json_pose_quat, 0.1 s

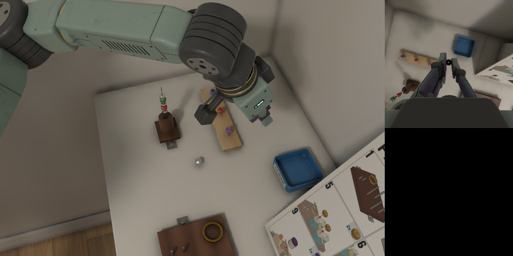R 763 -203 981, 43 -11 -90, -26 -96 -1, 11. Camera 401 -405 1495, 40 43 -81, 70 -72 -4
{"arm": {"position": [0.763, -0.203, 0.981], "rotation": [0.025, 0.965, -0.131, 0.224], "gripper": 0.011}}

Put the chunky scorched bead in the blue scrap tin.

{"arm": {"position": [0.777, -0.244, 0.957], "rotation": [0.038, 0.959, -0.167, 0.224], "gripper": 0.008}}
